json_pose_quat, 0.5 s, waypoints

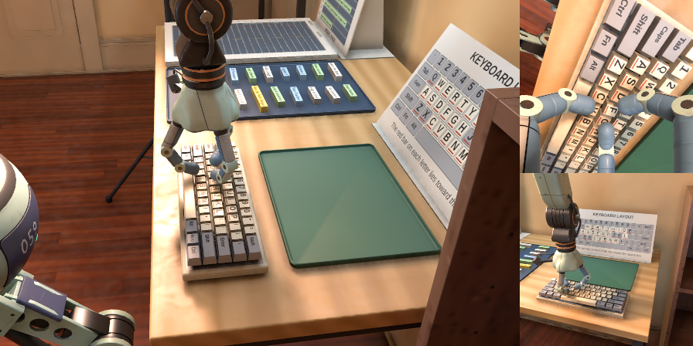R 315 39 38, 0 0 -100, 100 2 0, 27, tips 0 -21 133, 19 11 132, -19 11 132. Base. Camera 325 -637 480, 8 83 -55, 100 -9 1
{"arm": {"position": [0.315, 0.039, 0.038], "rotation": [0.000, 0.700, 0.714, 0.002], "gripper": 0.027, "thumb": [0.000, -0.021, 0.133], "index": [0.019, 0.011, 0.132], "middle": [-0.019, 0.011, 0.132]}, "base": [0.000, 0.000, 0.000]}

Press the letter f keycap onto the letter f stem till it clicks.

{"arm": {"position": [0.320, 0.038, 0.039], "gripper": 0.010, "thumb": [0.000, -0.011, 0.133], "index": [0.012, 0.007, 0.132], "middle": [-0.011, 0.007, 0.133]}}
